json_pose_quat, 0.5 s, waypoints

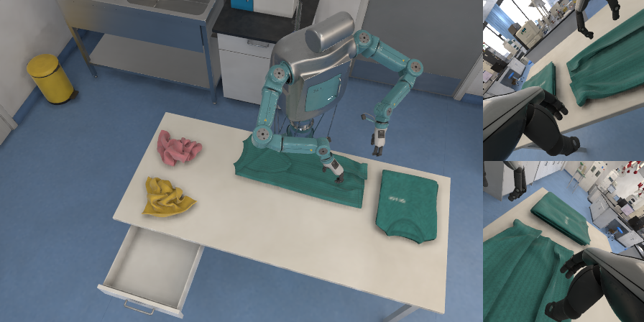R 491 -165 917, -13 -6 -99, 89 42 -14, 61, tips 14 9 124, 22 85 125, 4 84 125. L 458 127 898, -6 3 -100, -90 42 7, 46, tips 15 -16 124, 21 -77 126, 4 -77 125. Base. Camera 1176 -974 2678, -47 22 -85, 47 88 -3
{"right": {"position": [0.491, -0.165, 0.917], "rotation": [0.040, -0.534, -0.843, 0.059], "gripper": 0.061, "thumb": [0.014, 0.009, 0.124], "index": [0.022, 0.085, 0.125], "middle": [0.004, 0.084, 0.125]}, "left": {"position": [0.458, 0.127, 0.898], "rotation": [0.019, 0.537, -0.843, -0.029], "gripper": 0.046, "thumb": [0.015, -0.016, 0.124], "index": [0.021, -0.077, 0.126], "middle": [0.004, -0.077, 0.125]}, "base": [0.000, 0.000, 0.000]}

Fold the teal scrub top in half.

{"right": {"position": [0.620, -0.128, 0.877], "rotation": [0.003, -0.404, -0.915, 0.007], "thumb": [0.014, 0.008, 0.124], "index": [0.021, 0.085, 0.125]}, "left": {"position": [0.488, 0.067, 0.875], "rotation": [-0.009, 0.402, -0.915, 0.024]}}
